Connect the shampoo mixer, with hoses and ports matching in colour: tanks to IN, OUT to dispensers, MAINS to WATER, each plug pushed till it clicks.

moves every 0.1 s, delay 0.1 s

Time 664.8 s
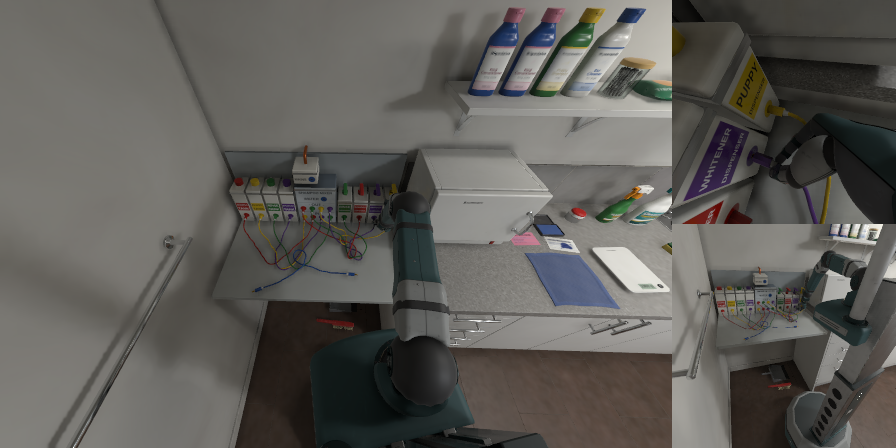C549 R551723441450560562576565499000t515537624i516556625m506544574e548605351 E490549

R500499502t502516494i503483493m500500497
R500499504t502520492i504479491m500500497
R500498506m500500497
R500497508i504479491m500500497
R499497510i504480492m500500497
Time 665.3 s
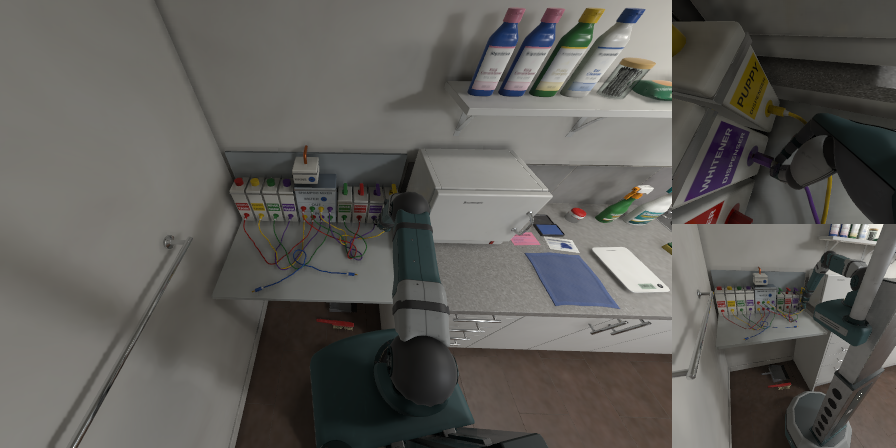C549 R551723442449560562576565498000t515538624i516556625m506544569e548606352 E490549

R499497511t502518493i504481492m500500497
R499497513t502517494i503482493m500500497
R498496514t502516494i503483493m500500497
R498496515501499500500t503514495m500500497
R498496517t505512496i503484494m500501498
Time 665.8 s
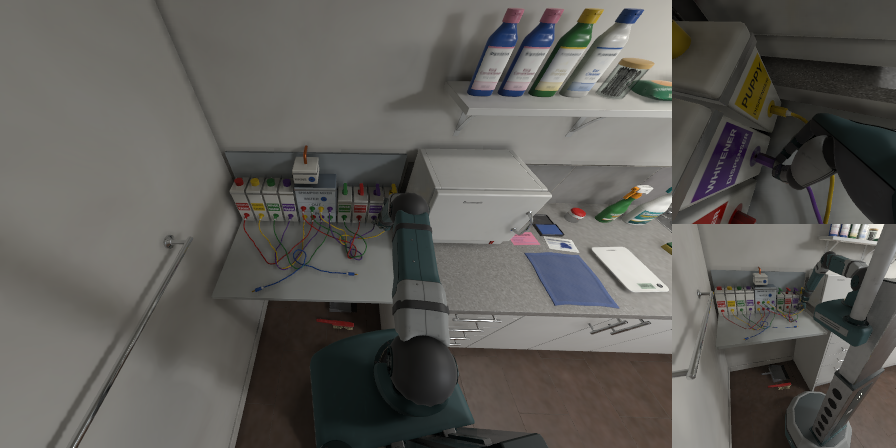C549 R551722443449560561575566498000t512539623i516557626m506544565e548607352 E490549

R498496518t505511497i503485495m500501498
R497497517
hold
R496495516t505509497i503485495
R496497516t505507498i503486496
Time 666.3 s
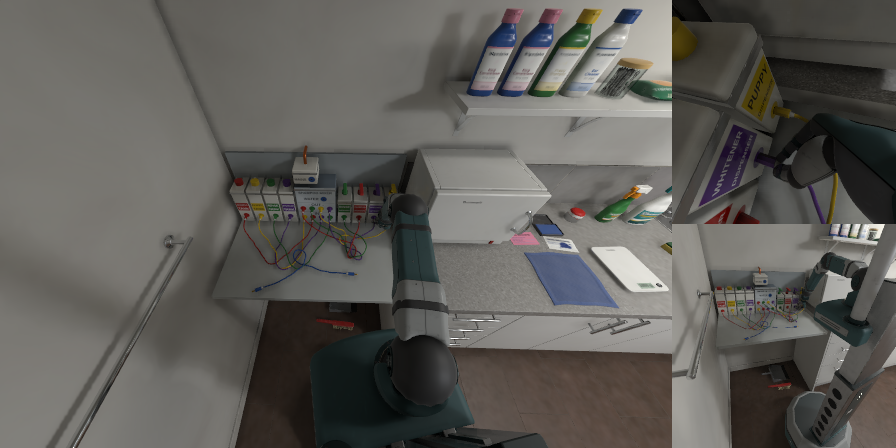C549 R551722445449561561575566497000t511540623i516558626m506545563e548608353 E490549

R496498516t505505498i502488496
R497498516t505503499i502489497
Ri502490497m500500501
Ri502490497m500499502
R496497514m500500502
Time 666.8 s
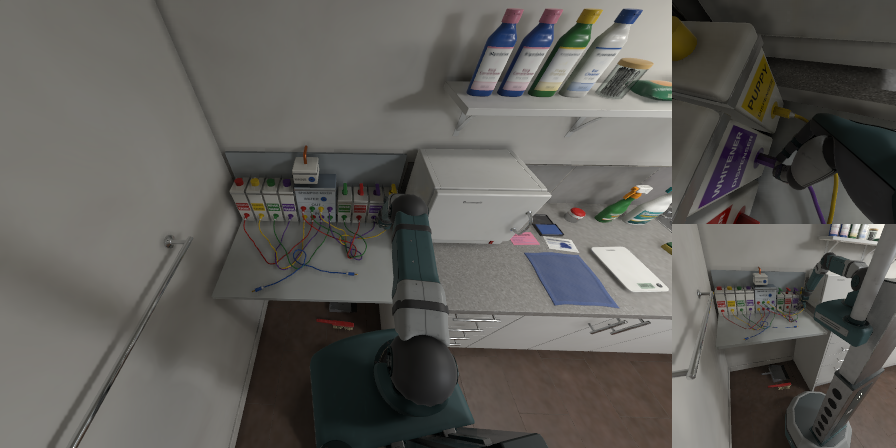C549 R551722445449561561575566497000t512539623i516558626m506545563e548608353 E490549

R498498505503500500500t503501500i501494498m500499503
R500500496t503494501i500501499m500498504
R500502494502500500500t502490501i500506499m500499508
R499501495501500500500t501490501i499507499m500501505
R499500496m500501504
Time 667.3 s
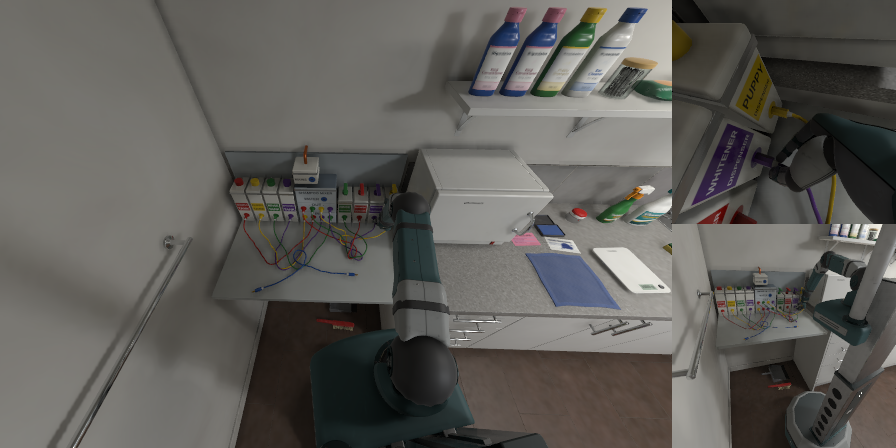C550 R552723442450560562576565498004t515533624i516561625m507543570e548606351 E490549

R500500497m500500502
R500500498m500500502
hold
Rm500500501
hold
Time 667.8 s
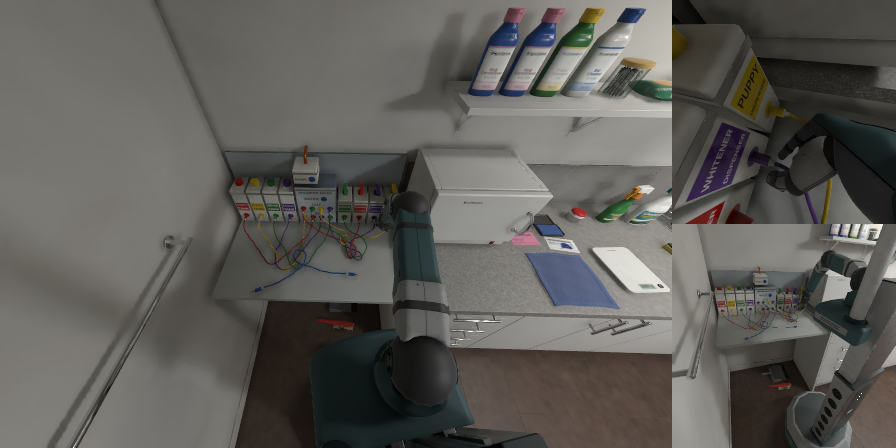C549 R551722441450560562576565499011t515528625i515565625m507544574e548605351 E490549

hold
Rt500499500
R500500499
R499496496i500501500
R497489491
R487484484501496499500
R474484477503492497500
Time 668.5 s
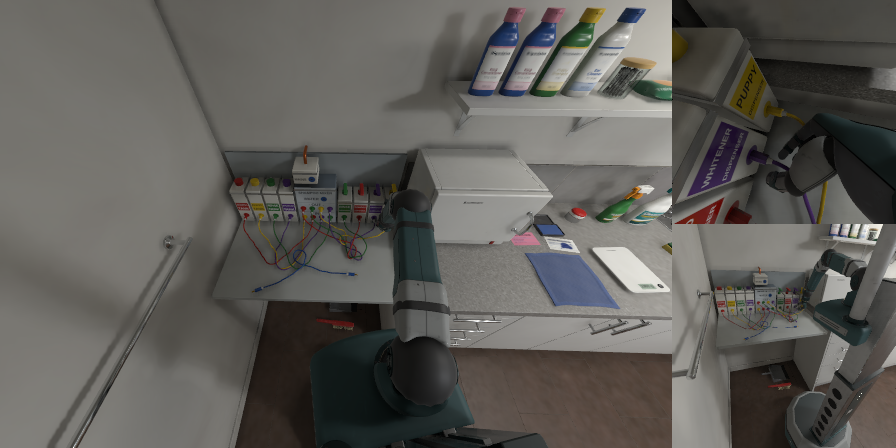C550 R550720439449560562576565499012t515527625i515566625m507544574e547599350 E490549

R463487473504488496500
R459490472504486495500
R457493473504485495500
R455495474505485495500
R455496474505485495500
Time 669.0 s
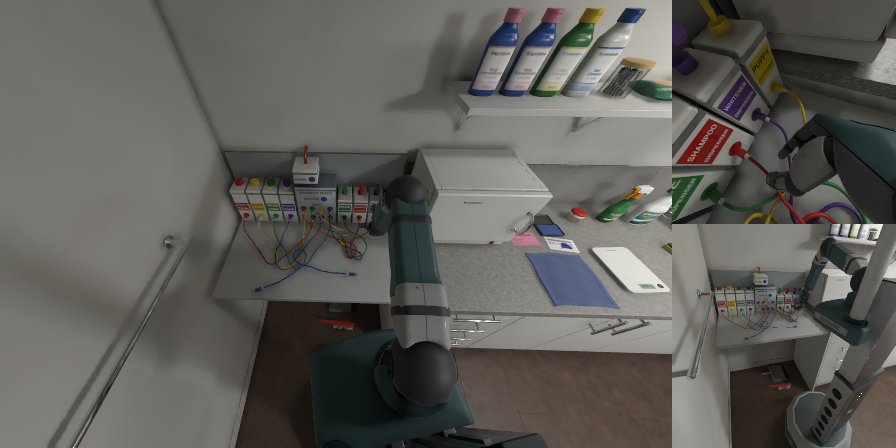C549 R534714426442560555578559519013t515527625i515567625m507544574e540590348 E490549

R455497474505484495500
R455498475506484495500
R456499476506484495500
R456499476506484495500
R456499477506484495500
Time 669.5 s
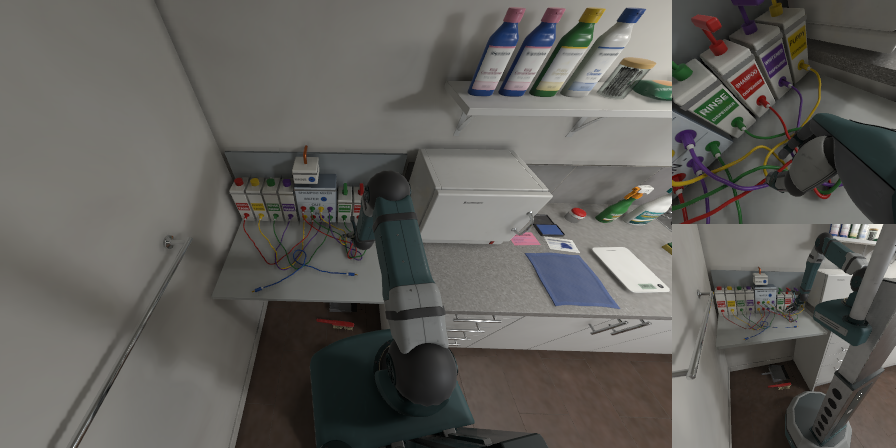C549 R511713412433561544574549546013t515527625i515567625m507544574e529586346 E490549

R456499477506484495500
R456500477506484496500
R457500477506484496500
R457500477507484496500
R457500476507484496500
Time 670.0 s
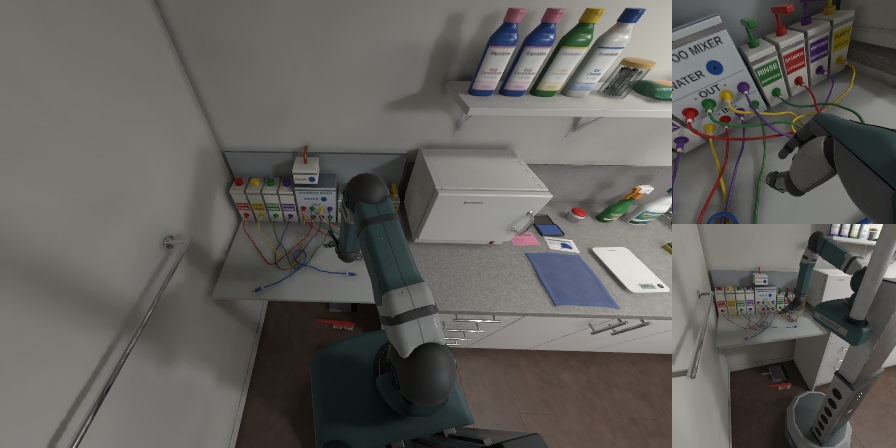C549 R490713400428563530561536570013t515527625i515567625m507544574e516586343 E490549

R456501476507484496500
R456501477507484496500
R457502477507484496500
R456501477507485497500
R456501477507485497500
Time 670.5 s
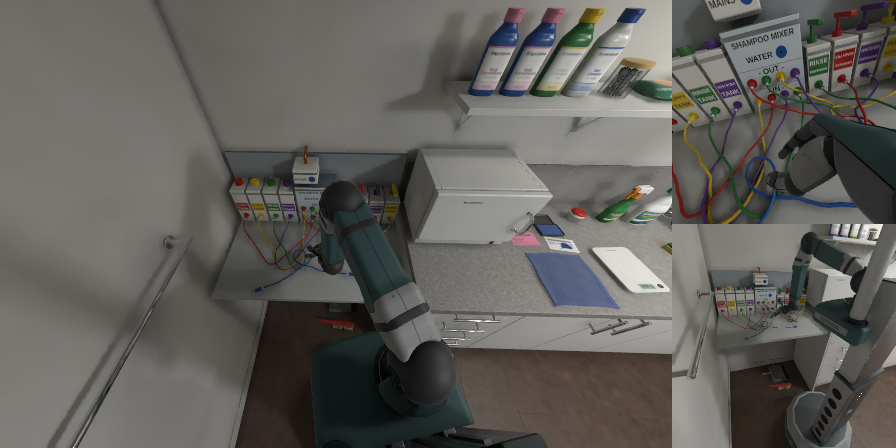C549 R468713387426565518541522589013t515527625i515567625m507544574e503588339 E490549

R456502476508484497500
R455503476508484497500
R454503476508485498500
R454503475508485498500
R454504475508485498500
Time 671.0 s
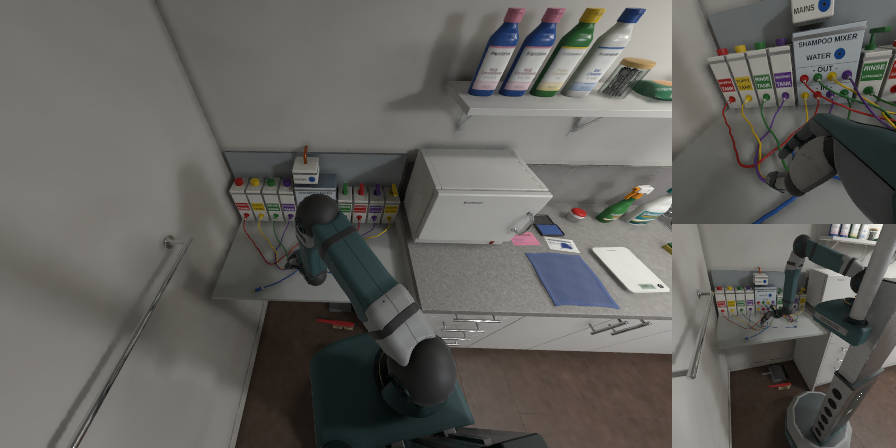C549 R446715375427568507515507599013t515527625i515567625m507544574e490592332 E490549

R454505475507486498500
R461506479505489499500
R472506485502493500500
R485505491500496500500
R494502496
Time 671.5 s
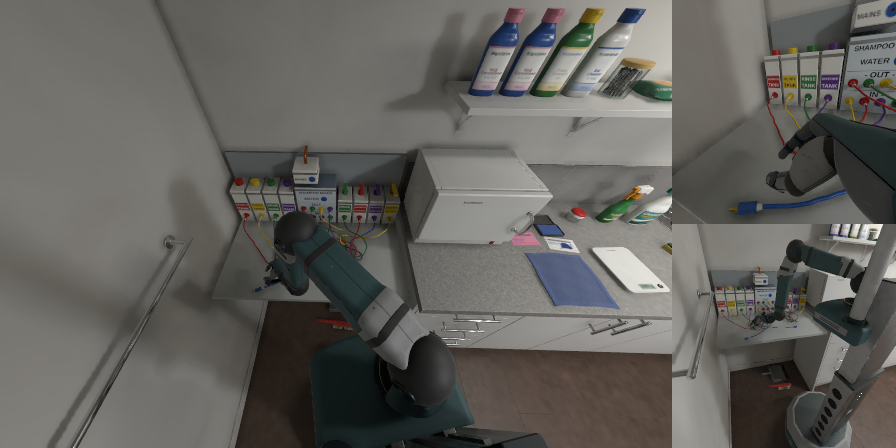C549 R425718363428569498494497600013t515527625i515567625m507544574e479598324 E490549

hold
R500500500
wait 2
R500500500
R499501499
R497504497501498498500
R495506494501496496500
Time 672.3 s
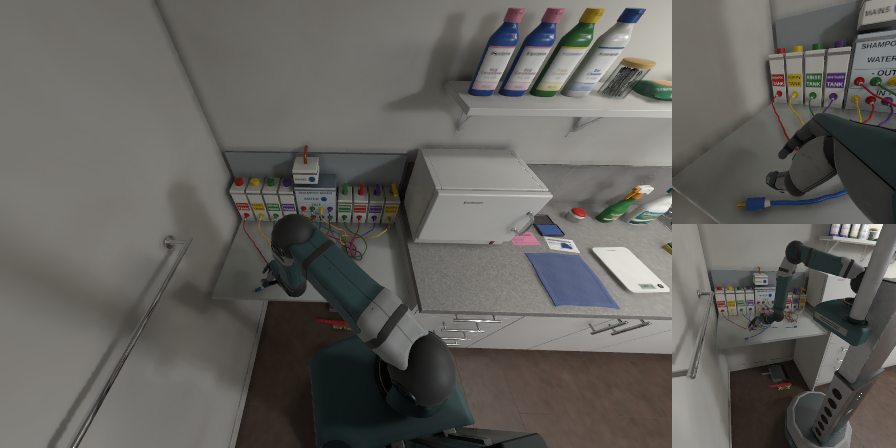C549 R424718362428569497493497600013t515527625i515567625m507544574e478599324 E490549

R492509492501495494500
R491511490500494494500
R490515489500495495500
R490518490500496497500
R492522491501497498500
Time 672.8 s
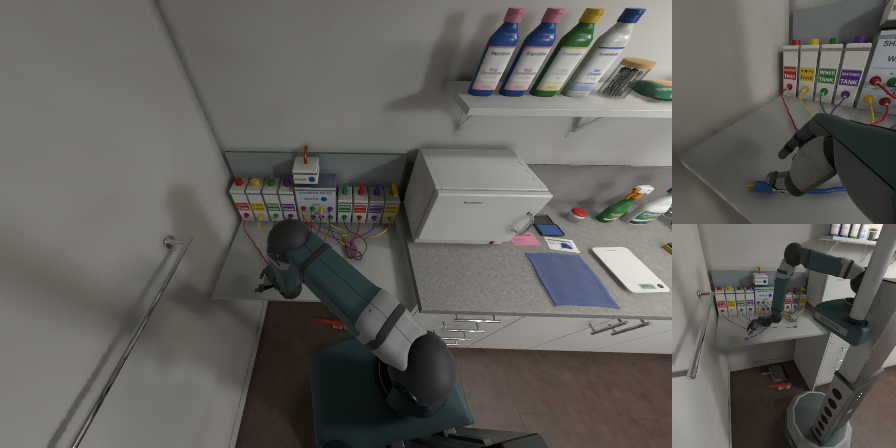C549 R420724358435576492484497599013t515527625i515567625m507544574e476601322 E490549

R494523492501497499500
R496518495500499500500
R498512498
R500506499500500500500
R501505500t498504500i500496500
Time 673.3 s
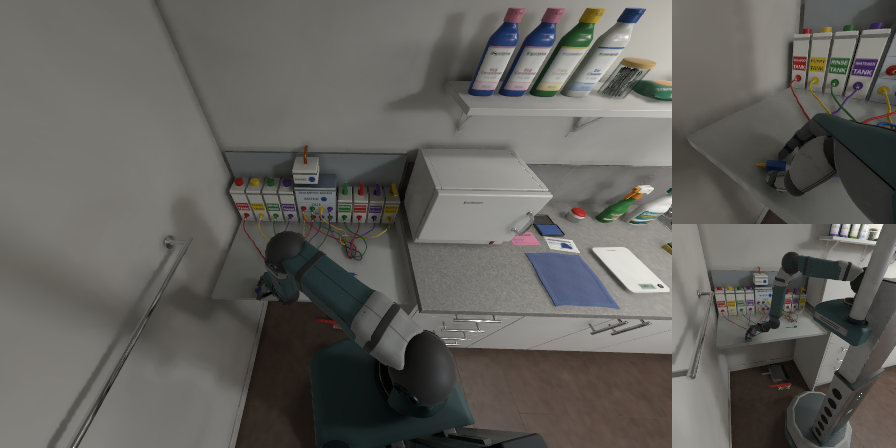C549 R417733355436576490480496598011t518529624i515567625m507544574e473610321 E490549

hold
Rt497504500
Rt497505500i500495500
Rt497505500i500495500
Rt497505500
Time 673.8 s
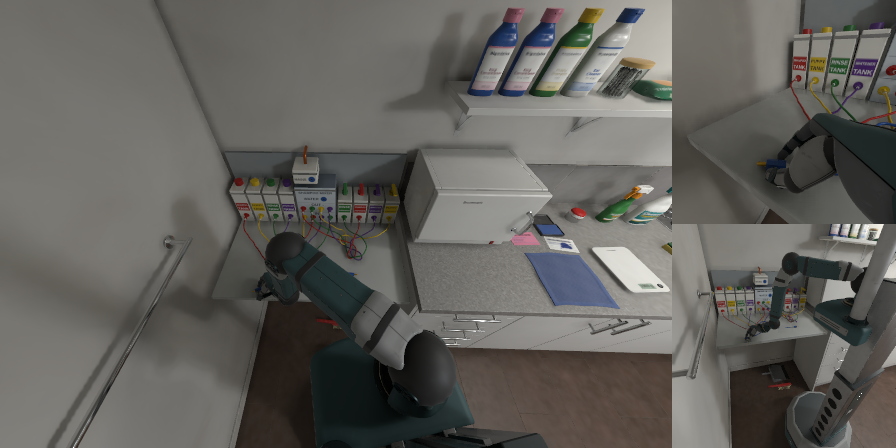C549 R417733355436576490480496598007t518532625i515564626m507544574e473610321 E490549

Rt497506500i501494500
Rt497506498i501493498
Rt499517493i503482493m500500498
Rt500527487i505472487m500500497
Rt500531486i505471486m500500497
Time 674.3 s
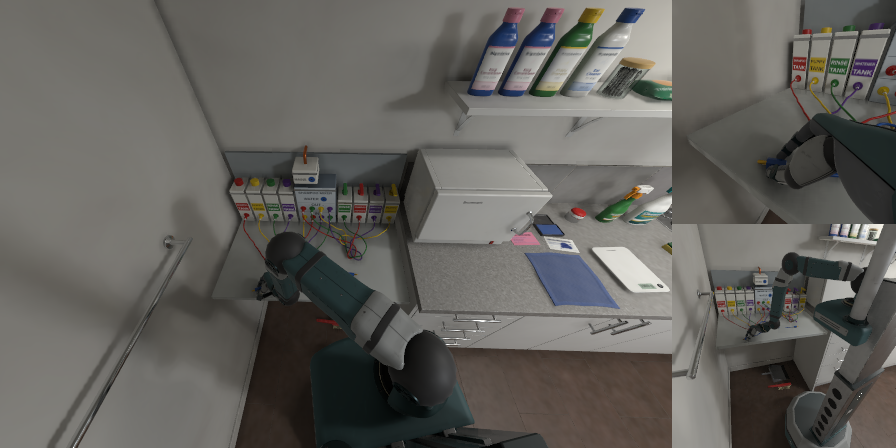C549 R417733355436576490480496598003t519534625i516560626m507544574e473610321 E490549

Rt500530486m500500497
Rm500500497
Rm500500497
hold
Rm500500497
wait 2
R501503499m500500497
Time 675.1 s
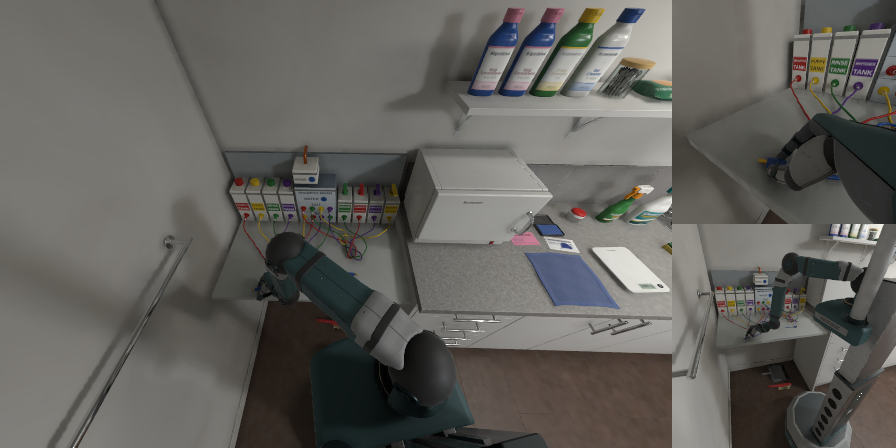C549 R417733355436576490480496598001t519536624i516559625m507544566e473610321 E490549

R501500500
R502494501
R504487504499502500500
R510477511497505501500t500523491i504478491m500501498
R516471519494509502500t499515495i503485495
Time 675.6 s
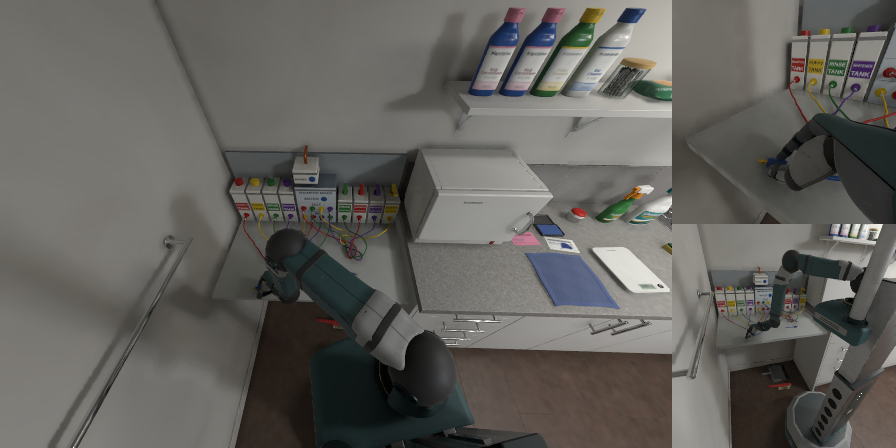C549 R418730356436576490482497598001t518536624i516560625m507544564e474608321 E490549

R521472524490514504500t499513496i502487496
R523476527488517506500
R524479528486519506500t500514495
R525481529486520506500m500500501
R527482530486521507500t501516494i502485494
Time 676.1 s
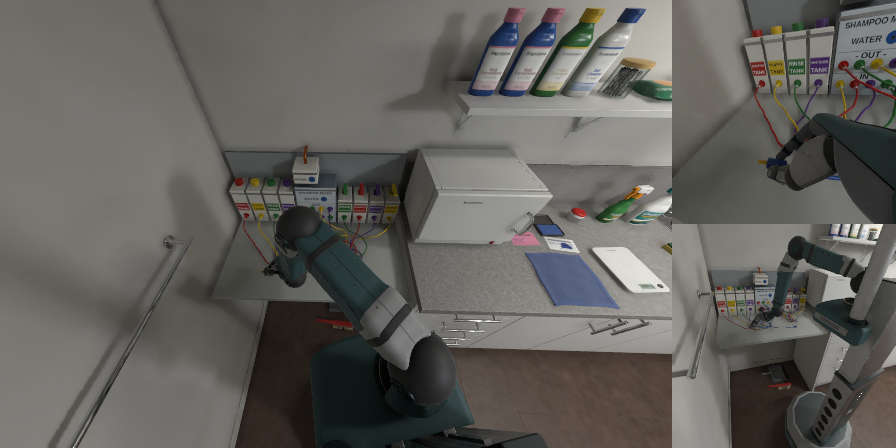C549 R430715370427568495512519597003t517535624i516560626m507545562e484592327 E490549

R527484530485522508500
R527485530485522508500
R527486531486522508500i502486495
R527486531486522508500t500514495i501487496
R527487531487523508500t501517494i502484494
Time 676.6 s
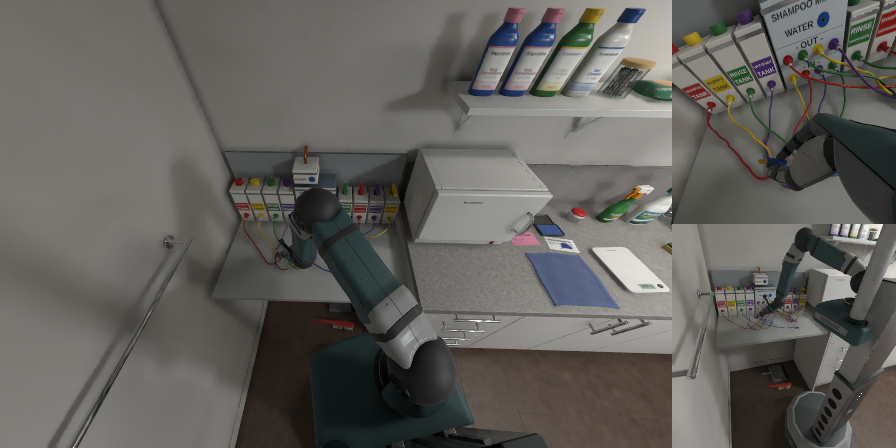C549 R442708385419558508540544580002t518535624i516560625m507545563e492585330 E490549

R528488531487523508500t501520493i503481493
R528488531488523508500t502523491i504478491
R527488531488523508500t502525489i505475489
R527489531489522507500t502528487i505473487
R526489532490522507500t503529486i506471486
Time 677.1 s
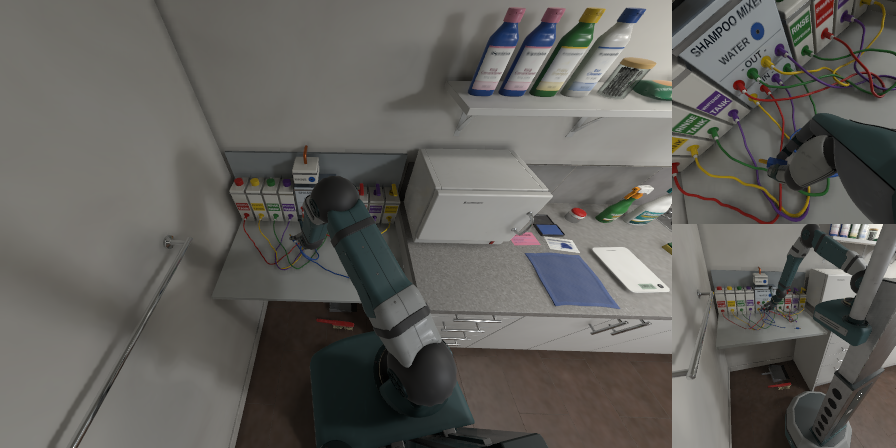C549 R455701401419550530558567547001t518536624i515560625m507545563e500580333 E490549

R526489531490521507500
R527490531491521507500t502528487
R527490532492520506500
R526491532492519505500
R525491532493517505500
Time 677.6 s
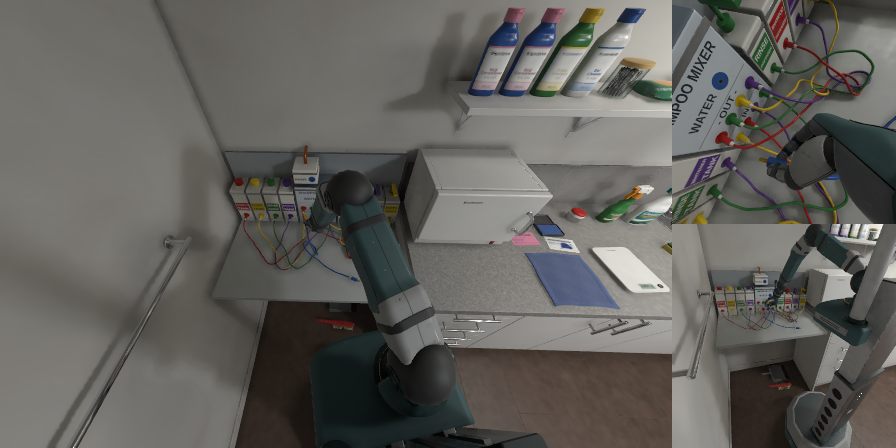C549 R469695420429548552560579509001t519536624i516560625m507545563e509579337 E490549

R526492533495515504500
R526492533497512503500
R526492534498510502500t500525489i505474488
R524494533499507501500t500527488i505473487
R519496527500504500500t500520492i504479492m500500499
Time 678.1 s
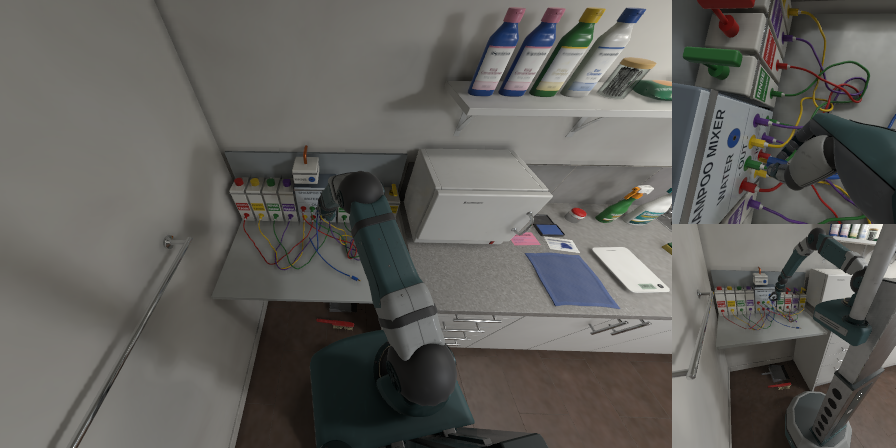C549 R481692436439548563556582492001t519536624i516560625m507545563e514583341 E490549

R513499519500503500500t499517494i503482493
R507499510t499512496i501486495
R503500504
Rm500500501
hold
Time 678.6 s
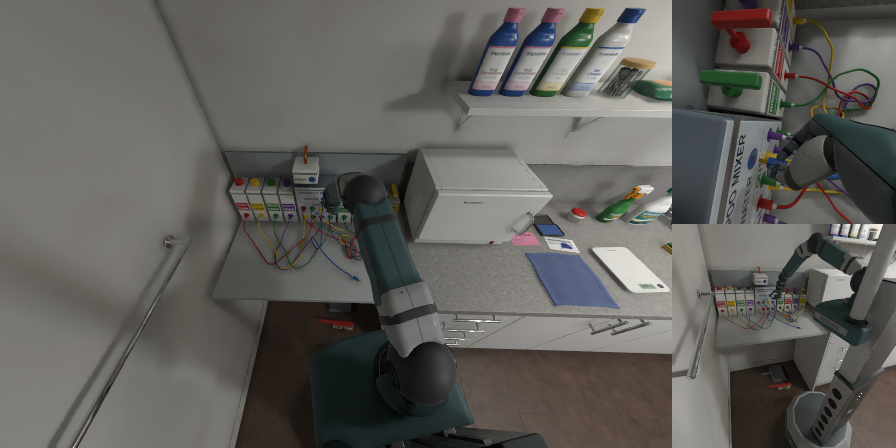C549 R485691443441548565556582490002t518535624i516560625m507545562e517587344 E490549

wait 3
R500499501
R501499501501499500500
R501499501
R501499502
hold
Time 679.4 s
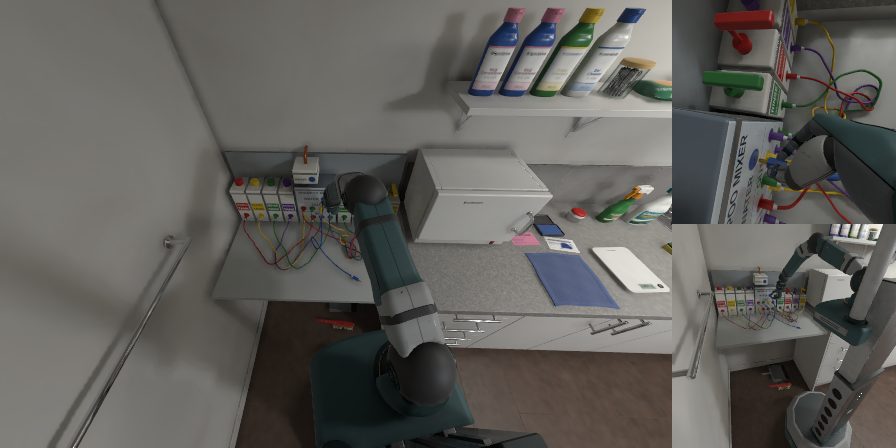C549 R485691444441547565556582492002t518535624i516560625m507545563e517587344 E490549

R501500502500499499500
R501499502
hold
R500500501
R500500501
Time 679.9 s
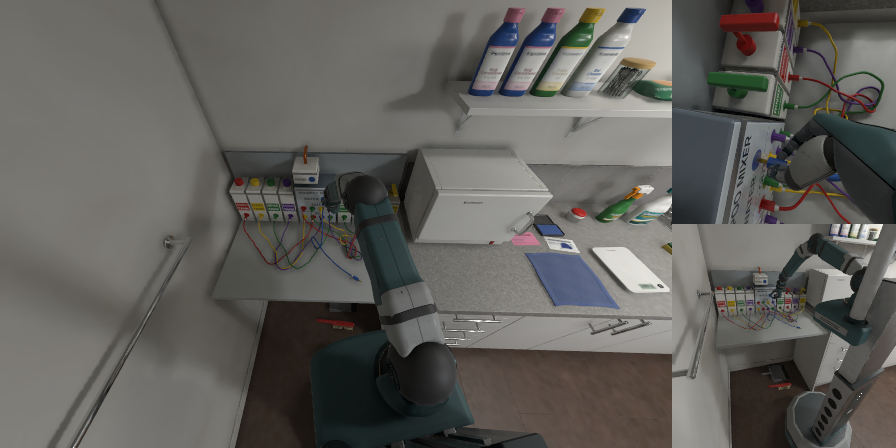C549 R486691445440548564557582492002t518535624i516560625m507545563e517588344 E490549

R499501502
R499502504
R499503504
R500503504
R500501504
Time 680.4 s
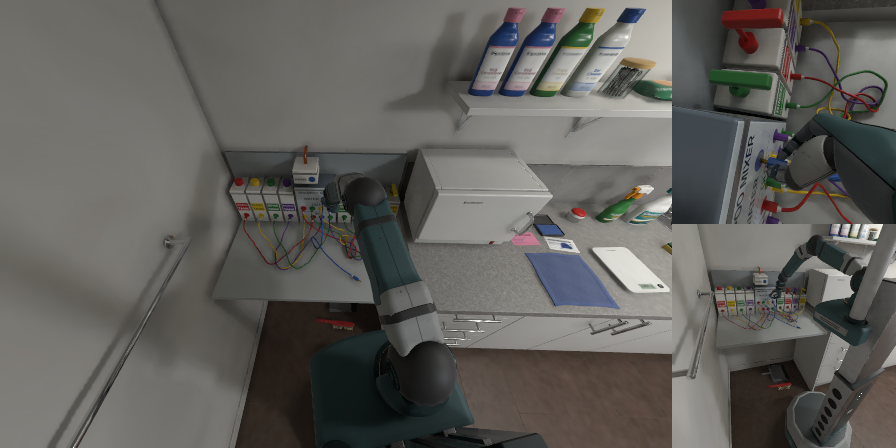C549 R485692446440548564557582492002t518535624i516560625m507545563e517589345 E490549

R501499505t501515495i502485495
Rt502518493i503482493
Rt504521492i504479492
Rt504524490i504476490
Rt505526488i505474488
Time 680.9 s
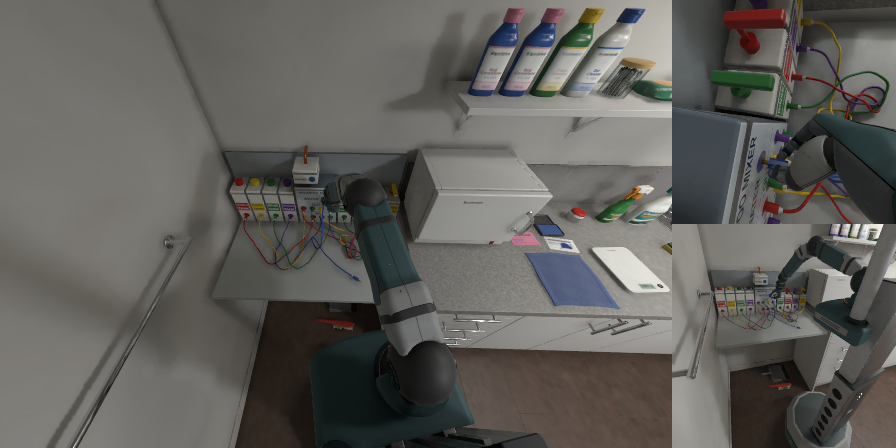C549 R486692447440548564557582492002t517536624i516561625m507545563e517590345 E490549

Rt504528487i503470485
hold
R499499501t507527488
R499500501t508528487i505471486
hold
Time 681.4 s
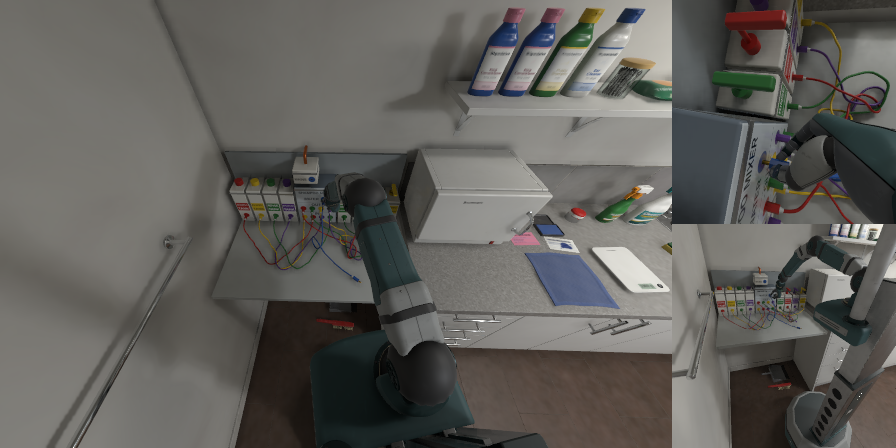C549 R486691447440548564557582492001t516537624i516560625m507545563e517590345 E490549

hold
hold
hold
R500500502
R500500503
R500499504
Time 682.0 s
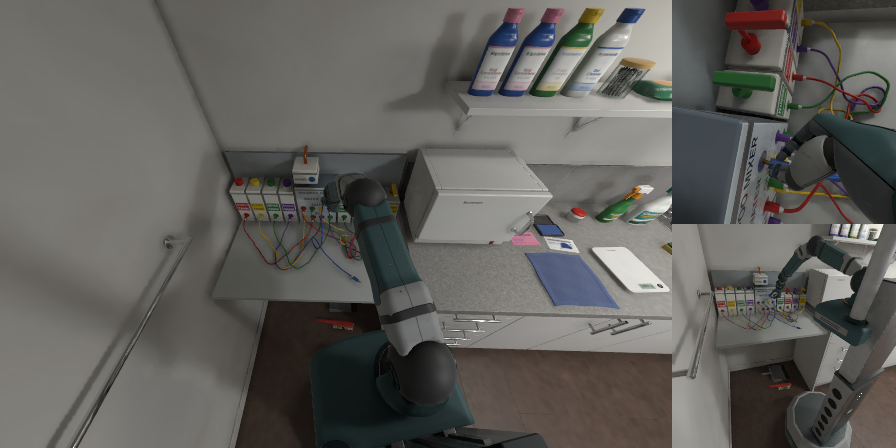C549 R486691447440548564557582492001t516537624i516560625m507545563e517590345 E490549

R500499504
R500499504
R500499504
R500499505t508528487i505472487
R500499506
